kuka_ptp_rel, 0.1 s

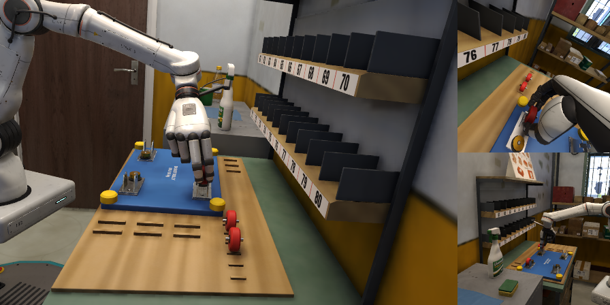R joints -20 13 95 -63 79 87, 664 76 101, 20 7 -98, 33 -94 0, 41, tips 21 36 176, 34 98 178, 8 98 178, -14 62 79, -32 60 72. Torso joints 338. Base. Camera 888 -692 423, -20 93 -31, 96 24 12

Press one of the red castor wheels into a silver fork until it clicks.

PTP_REL {A1 -0.05, A2 0.20, A3 0.02, A4 -0.08, A5 0.05, A6 0.35}
GRIP(25.3)
